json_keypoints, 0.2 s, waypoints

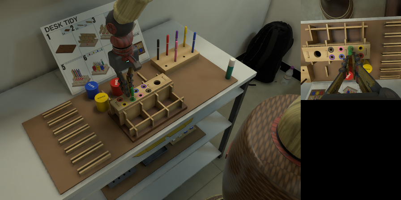R 613 -25 912, -1 0 -100, 37 93 -1, 7. Base. Camera 182 521 1604, 35 -58 -74, -86 -51 -1
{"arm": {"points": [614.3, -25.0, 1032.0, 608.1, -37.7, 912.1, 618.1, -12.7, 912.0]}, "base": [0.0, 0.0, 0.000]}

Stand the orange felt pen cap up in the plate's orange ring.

{"arm": {"points": [614.0, -25.1, 1030.4, 605.5, -43.4, 910.5, 620.0, -7.1, 910.3]}, "base": [0.0, 0.1, 0.000]}
